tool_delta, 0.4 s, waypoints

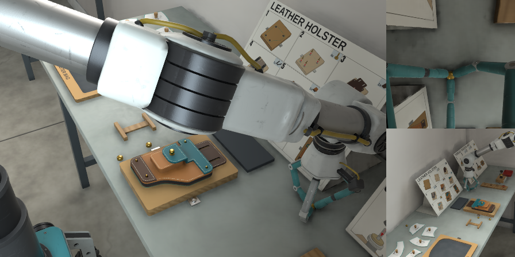R 254 725 573, 0 100 0, -100 0 2, 10, tips 0 -11 166, 10 6 166, -10 6 166. Base. Camera 704, 0 64 76, 100 0 0

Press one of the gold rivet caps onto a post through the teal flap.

R500500491500500500490t500505498i494496497m506496497
